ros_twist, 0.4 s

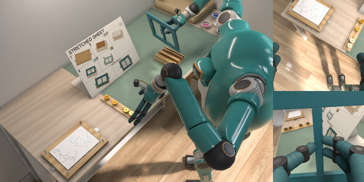R 332 -404 1005, 74 61 -28, 62 -78 -7, 7, tips 0 -12 144, 12 13 146, -12 13 146. L 432 272 1133, 50 -5 -86, -12 -99 -1, 126, tips 0 75 145, 12 -74 147, -12 -75 146. Base. Camera 362 956 1990, 7 -66 -74, -100 -9 -2

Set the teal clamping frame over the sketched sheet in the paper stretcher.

right_twist: {linear: {x: 0.124, y: 0.052, z: 0.065}, angular: {x: -0.26, y: 0.40, z: -0.46}}
right_gripper: {position: 0.000}
right_thumb: {thumb_x: 0.000, thumb_y: 0.000, thumb_z: 0.000}
right_index: {index_x: 0.000, index_y: 0.000, index_z: 0.000}
right_middle: {middle_x: 0.000, middle_y: 0.000, middle_z: 0.000}
left_twist: {linear: {x: 0.000, y: 0.000, z: 0.000}, angular: {x: 0.00, y: 0.00, z: 0.00}}
left_gripper: {position: 0.126}
left_thumb: {thumb_x: 0.000, thumb_y: 0.000, thumb_z: 0.000}
left_index: {index_x: 0.000, index_y: 0.000, index_z: 0.000}
left_middle: {middle_x: 0.000, middle_y: 0.000, middle_z: 0.000}
cmd_vel: {linear: {x: 0.000, y: 0.000}, angular: {z: 0.000}}
